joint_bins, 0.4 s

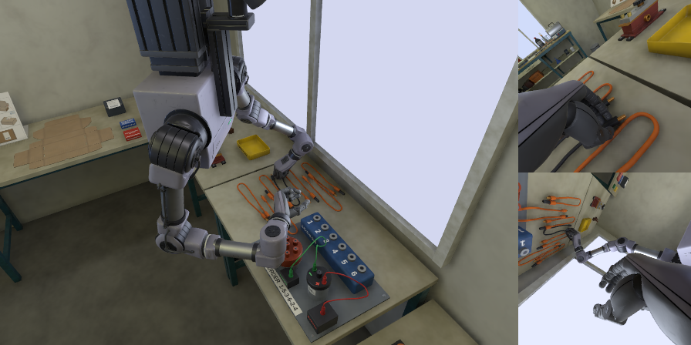R joints -19 -1 110 -96 86 5, 319 0 1169, 67 74 -10, -74 67 0, 29, tips 15 24 124, 22 69 125, 5 69 125, -11 40 66, -27 38 59. L joints -8 38 54 -136 91 3, 162 492 836, -2 9 -100, 90 44 2, 11, tips 15 -33 123, 22 -59 126, 5 -59 126, -11 -40 66, -27 -38 59. Torso joints 758. Base. Camera 416 -835 1983, -21 74 -64, 97 22 -6

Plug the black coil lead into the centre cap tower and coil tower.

128 128 128 128 128 128 77 128 128 128 128 128 128 128 128 128 128 128 128 128 128 128 128 128 128 128 128 128 0 130 102 118 127 139 123 128 137 122 128 128 126 128 128 126 128 128 128 128
